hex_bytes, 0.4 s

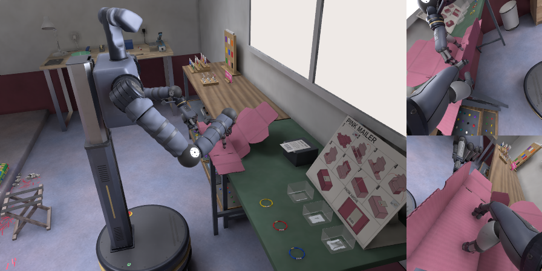R 54 804 1415, 1 100 1, -15 0 99, 71, tips 15 3 125, 24 89 126, 6 88 125, -10 40 66, -21 39 60. L -122 796 1552, 3 100 -3, -69 4 72, 0, tips 25 -84 87, 31 -141 100, 5 -40 64, -10 -37 55, -21 -38 54. Base. Camera 1601, -3 47 88, 100 6 0

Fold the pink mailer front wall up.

8008008008008008006C180E8877F57EE79B7F88017617EC8017FF7DA7FC8007E96176F56DD4A67E9882FFF80080080078C7F87D28008008008077F5812800800800800800800
